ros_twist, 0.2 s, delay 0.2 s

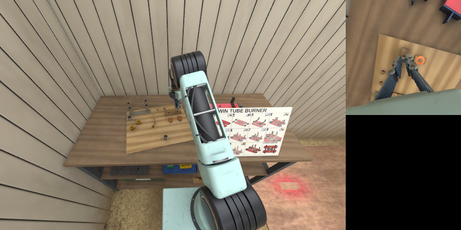R 657 74 76, 7 -8 -99, -76 -65 0, 12. Base. Head -2 48. Camera -1 133 728, 66 -2 -75, -3 -100 0

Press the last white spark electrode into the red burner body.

twist: {linear: {x: -0.009, y: -0.193, z: 0.058}, angular: {x: -0.01, y: 0.00, z: -0.12}}
gripper: {position: 0.000}
cmd_vel: {linear: {x: 0.000, y: 0.000}, angular: {z: 0.00}}
head: {pan: 0.00, tilt: 0.00}
